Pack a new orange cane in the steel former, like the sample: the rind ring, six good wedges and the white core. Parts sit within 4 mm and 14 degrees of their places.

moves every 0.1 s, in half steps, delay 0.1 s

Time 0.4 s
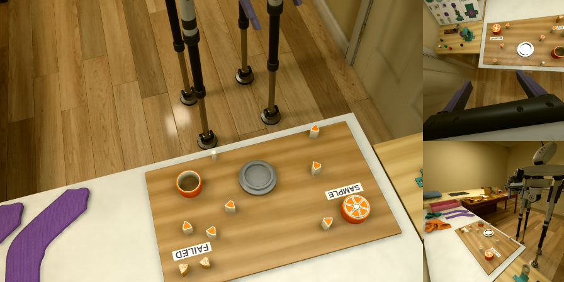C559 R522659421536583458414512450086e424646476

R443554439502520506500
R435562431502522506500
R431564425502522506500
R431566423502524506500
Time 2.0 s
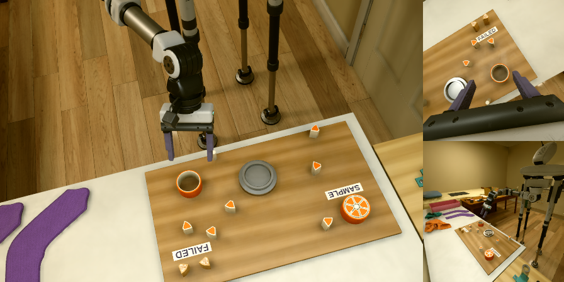C559 R470711364497587451400501508078e424664469

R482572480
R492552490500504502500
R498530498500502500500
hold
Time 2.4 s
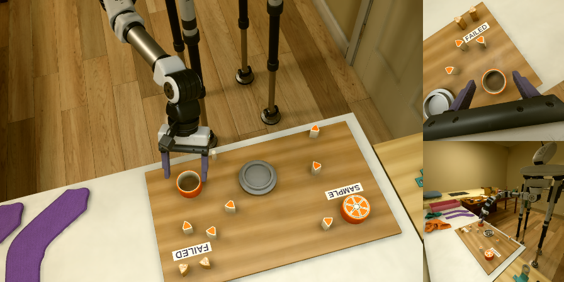C559 R467724360493587451401499512078e425671467

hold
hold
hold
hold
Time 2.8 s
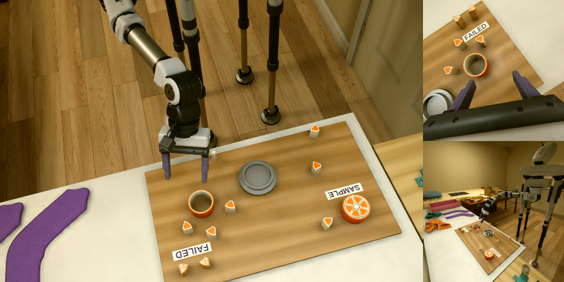C559 R467724360494587451401500512078e425672467

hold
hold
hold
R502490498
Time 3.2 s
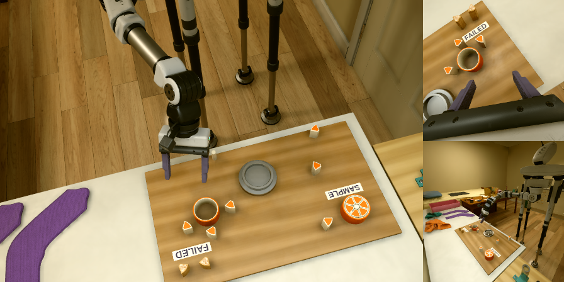C559 R467724360494587451401500512078e425672467

R504482492500504500500
R512484480498512500500
R520492466498518500500
R531498450498526500500
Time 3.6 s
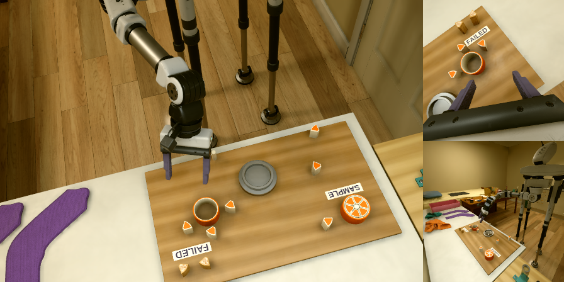C559 R468722359492587451401500516078e426671464

R535500438498532502500
R537504439496532502500
R533506446496528502500
R522510464498520500500
